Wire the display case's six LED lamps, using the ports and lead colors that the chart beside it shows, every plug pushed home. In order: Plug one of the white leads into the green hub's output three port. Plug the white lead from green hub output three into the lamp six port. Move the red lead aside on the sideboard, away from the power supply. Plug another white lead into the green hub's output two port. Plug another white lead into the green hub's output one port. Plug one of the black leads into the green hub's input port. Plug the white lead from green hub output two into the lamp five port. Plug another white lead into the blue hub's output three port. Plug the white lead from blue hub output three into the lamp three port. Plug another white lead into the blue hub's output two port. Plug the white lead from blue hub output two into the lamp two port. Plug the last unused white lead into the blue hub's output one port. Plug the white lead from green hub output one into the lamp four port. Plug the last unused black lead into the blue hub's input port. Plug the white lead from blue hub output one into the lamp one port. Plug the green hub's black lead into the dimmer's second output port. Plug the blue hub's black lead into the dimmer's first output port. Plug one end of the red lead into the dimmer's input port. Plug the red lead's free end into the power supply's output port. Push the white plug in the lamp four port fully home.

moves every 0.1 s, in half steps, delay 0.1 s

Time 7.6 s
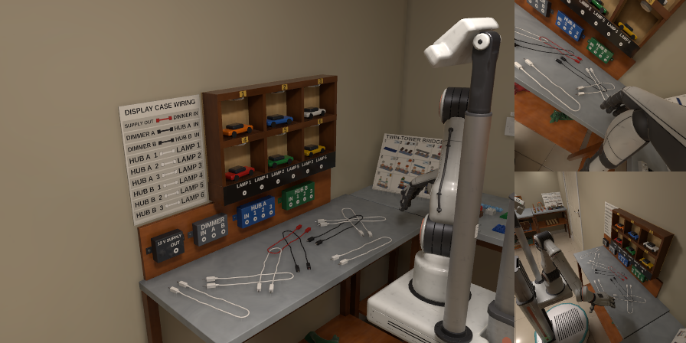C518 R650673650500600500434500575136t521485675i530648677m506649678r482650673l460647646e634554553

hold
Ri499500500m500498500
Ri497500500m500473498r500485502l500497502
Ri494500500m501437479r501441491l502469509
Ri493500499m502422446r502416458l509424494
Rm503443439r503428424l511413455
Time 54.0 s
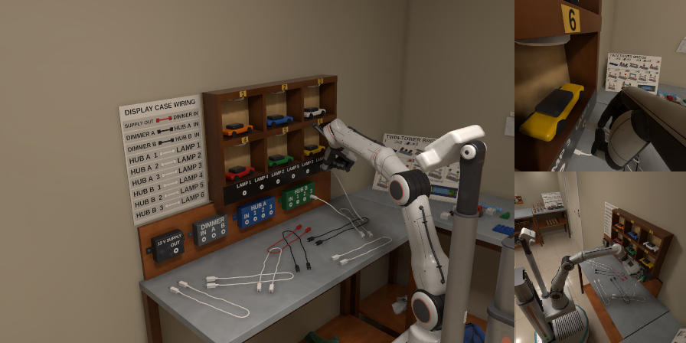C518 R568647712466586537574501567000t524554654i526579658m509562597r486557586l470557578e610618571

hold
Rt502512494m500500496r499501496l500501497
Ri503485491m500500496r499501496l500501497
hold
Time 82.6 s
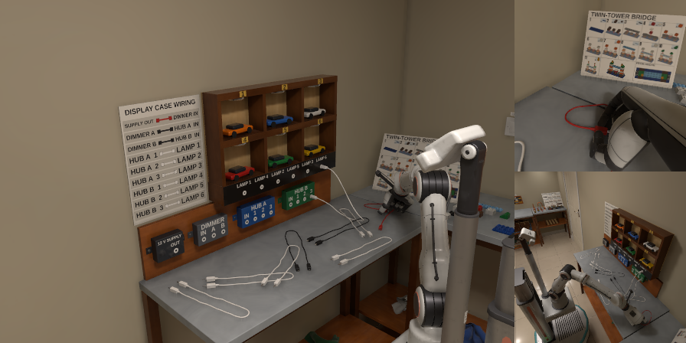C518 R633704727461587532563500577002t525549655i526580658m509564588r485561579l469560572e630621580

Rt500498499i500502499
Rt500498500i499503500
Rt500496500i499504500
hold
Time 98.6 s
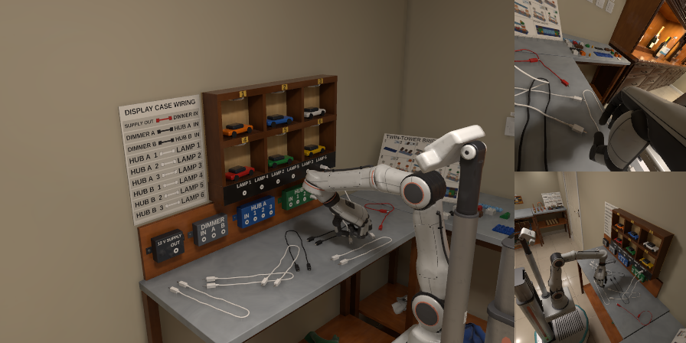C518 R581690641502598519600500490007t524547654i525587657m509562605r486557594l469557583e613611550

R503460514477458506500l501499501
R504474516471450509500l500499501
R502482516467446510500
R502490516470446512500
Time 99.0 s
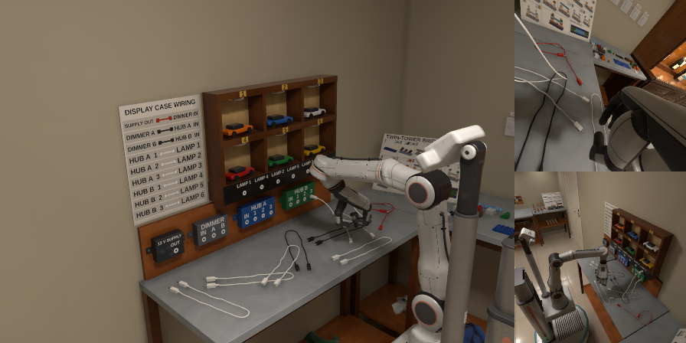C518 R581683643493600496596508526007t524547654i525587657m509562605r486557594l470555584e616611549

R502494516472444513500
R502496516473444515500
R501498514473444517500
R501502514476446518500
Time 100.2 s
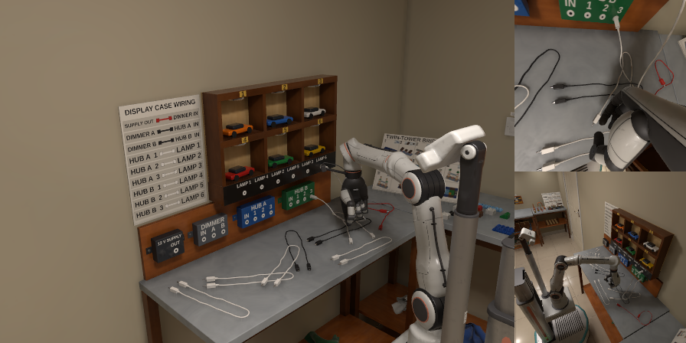C518 R581685649502580439499561580007t524547654i525587657m509562605r486557594l470555584e616614563

R500510506491450529500
R500508506493452531500
R500510508494452532500
R502510508496452534500
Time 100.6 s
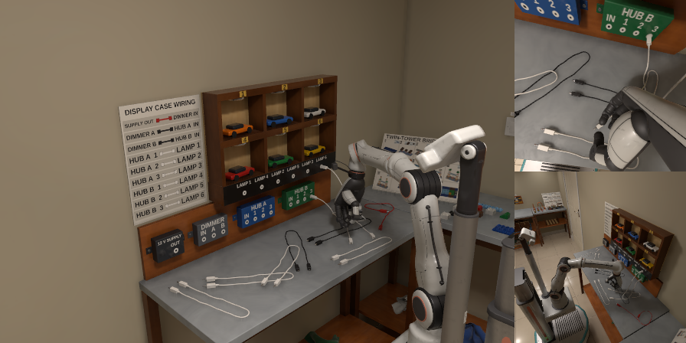C518 R581686651510577437456560567007t524547654i525587657m509562605r486557594l470555584e617617571

R502510508498454533500
R500508510500454535500
R501512512501454537500
R503512514503458538500
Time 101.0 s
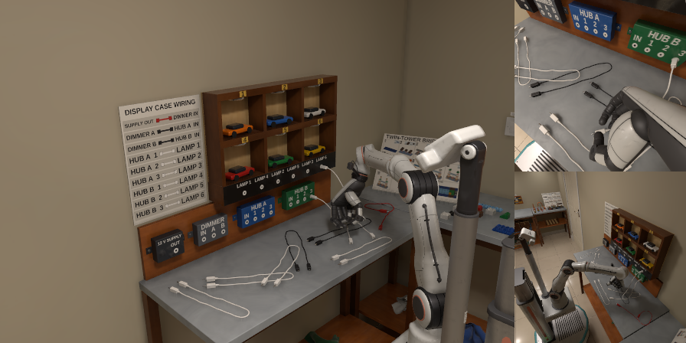C518 R582689654512580441422544544007t524547654i525587657m509562605r486557594l470555584e618621579

R504514516504460540500
R505516519506462540500
R505518521507466537500
R505516521506472533500
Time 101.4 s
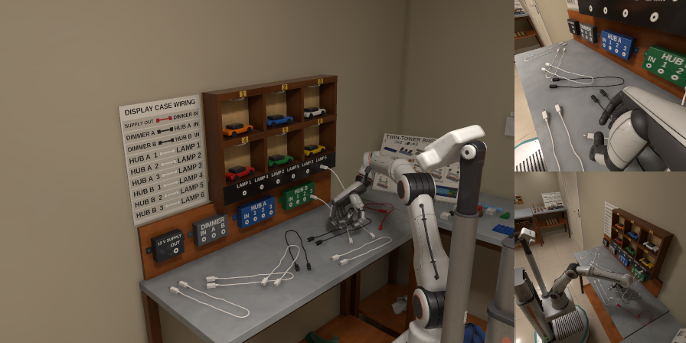C518 R582693659505585448403517518007t524547654i525587657m509562605r486557594l470555584e621626588

R505516519505480528500
R503514514503486520500
R502508508501492512500
R502502501500496506500
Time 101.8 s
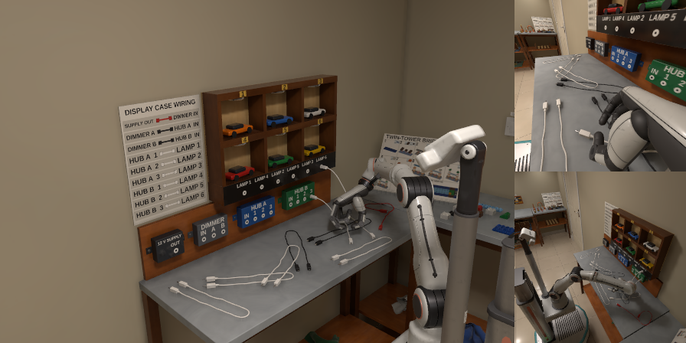C518 R582696663497587450400500507007t524547654i525587657m509562605r486557594l470555584e622631595

R502498500500500502500
hold
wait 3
R501498496
hold
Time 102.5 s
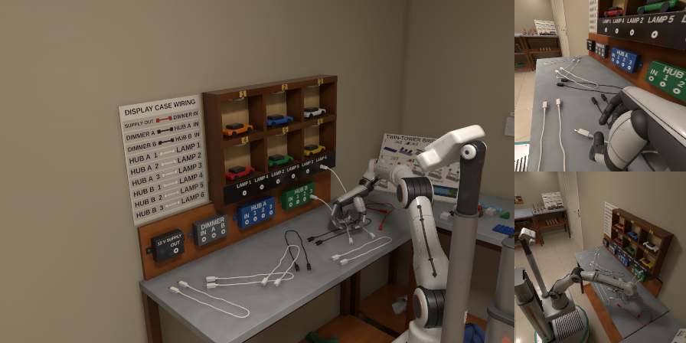C518 R582696663496587450400499507007t524547654i525587657m509562605r486557594l470555584e623631595

hold
hold
R501508481
R504520466500500498500
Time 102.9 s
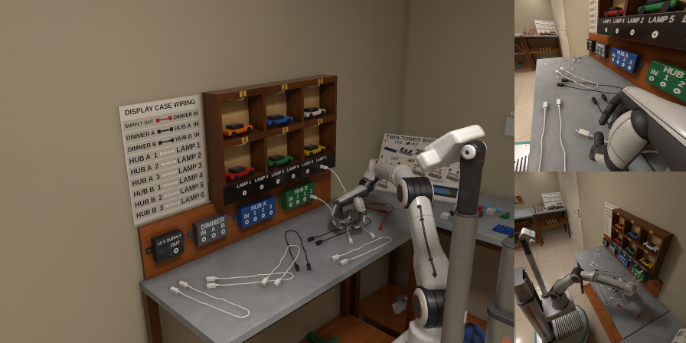C518 R582697662496587450400499506007t524547654i525587657m509562605r486557594l470555584e623630594

R504524460
R503522464
R504522474
R502518485
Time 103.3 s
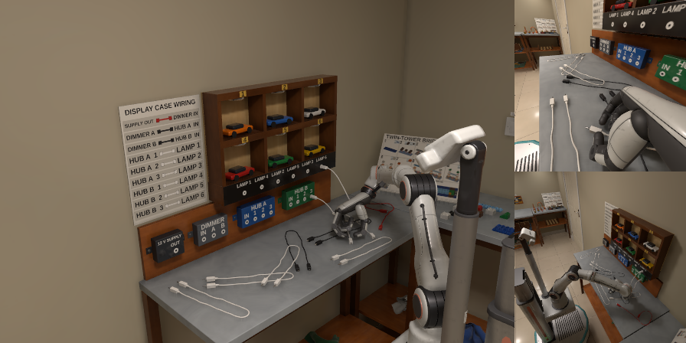C518 R583703654497587450400500507007t524547654i525587657m509562605r486557594l470555584e623626589

R500514494
R501510496
hold
hold
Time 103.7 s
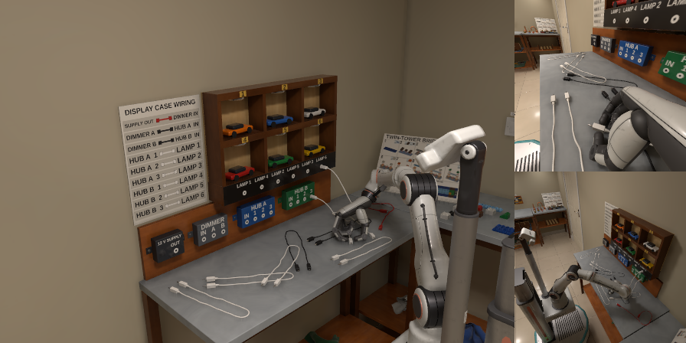C518 R583705654497587450400500507006t524547654i525587657m509562605r486557594l470555584e623626588

Rt500502500i500497500
Rt500504500i500495500
hold
Rt500504500i501495500
Ri501495500
Rt500499500i500499499
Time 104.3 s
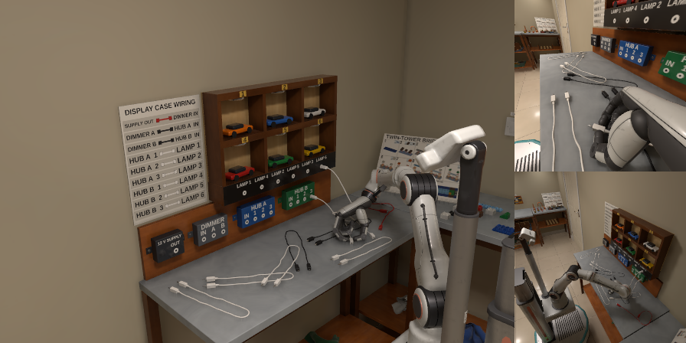C518 R583705654497587450400500507000t525550654i526582657m509562605r486557594l470555584e623626588

R500502498t500503498i500496497m500500497r499500497l501501498
Rt501508496i501492495m500499495r500500496l501501496
Rt501509496i502491496r500500496
R500498498t501510496i502491496m500500495r500500496l501501496
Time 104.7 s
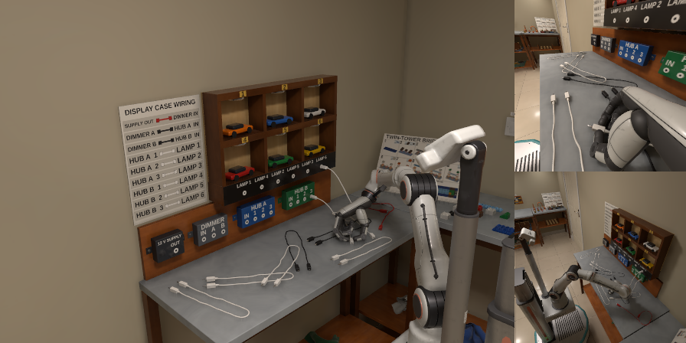C518 R583705654497587450400500507000t525551653i526580655m509562602r486557591l470556582e623626588

Rm500500495r500500496l501501497
Rt500508497i501492497r500500496l501501497
Rt500505498i500495498m500500496r500501496l500501497
Rt500504499i500496499m500500496r500501496l500501497
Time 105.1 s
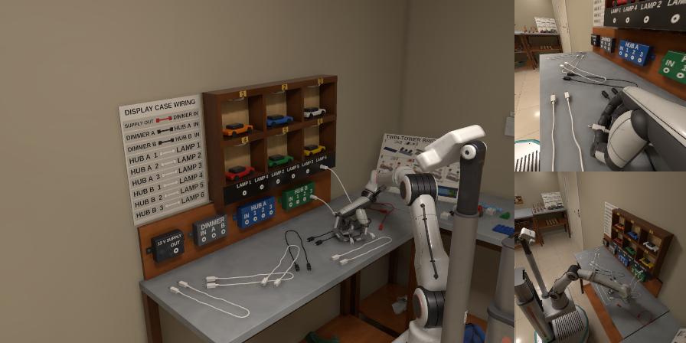C518 R583705654497587450400500507000t525551653i526580656m509561596r486557586l470557578e623626588

Rm500500496r499501496l500501497
R502496500i501495498m500501496r499501496l500501497
R501472498t500506498i501494497
R501444498500506500500t501507497m500502498r500502498l500501498
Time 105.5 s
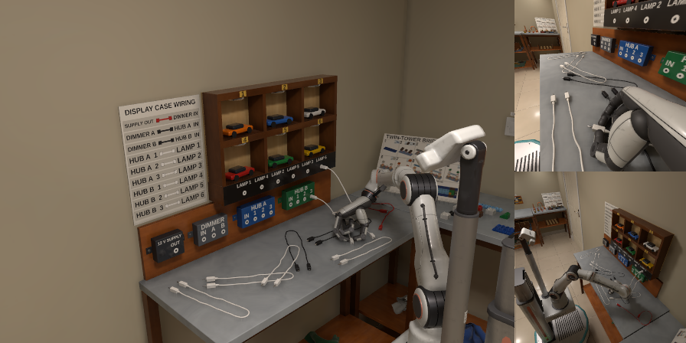C518 R583704654497586450400500507000t525551654i526581657m509562591r486558581l469559574e623626588

R503414497502524500500t501509497i501492496m500502498
R505400497500542500500t501508497r500502499
R505400497500554498500r499502499
R503418497497558495500t501510496i502490495
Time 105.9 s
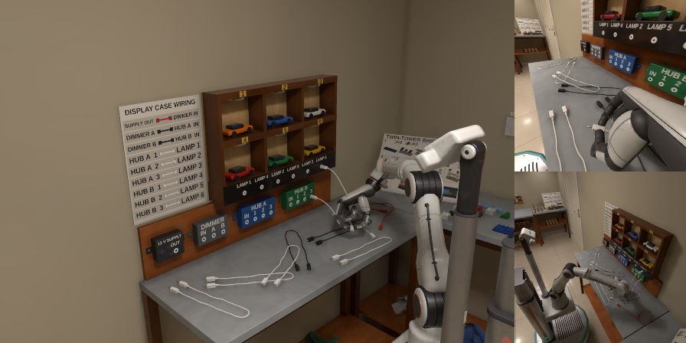C518 R584686654486587452404501529000t524552654i526581657m509564589r486560580l469560572e625618575

R500442498495554487500t502512495i502488494
R496464499493548481500t502513494i503487493
R492484500492544477500t502515493i503485492
R490498502492542475500t502516492i503484491
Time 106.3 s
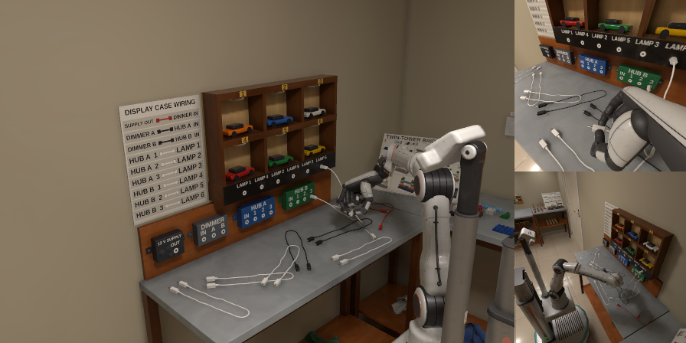C518 R583674654477586455423512563000t524552654i526580657m509564589r485561580l469560572e625613561

R489508505491542473500
R489518505491542471500t503516492
R488526503493540471500
R489528505495538472500
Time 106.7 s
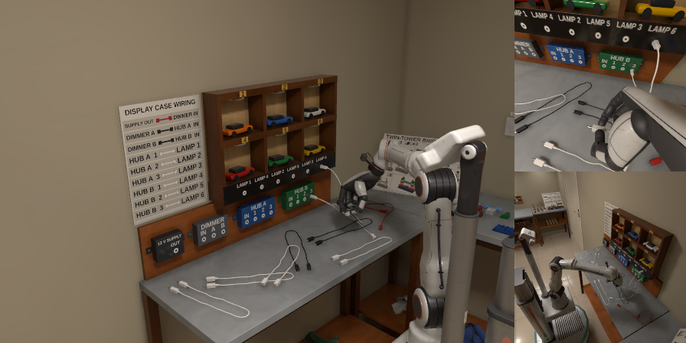C518 R581677655480587455452531582000t524552654i526581657m509564589r485561580l469560572e623611555

R487530505500536473500
R487530505502536473500
R487526505506536474500
R485522508510534475500
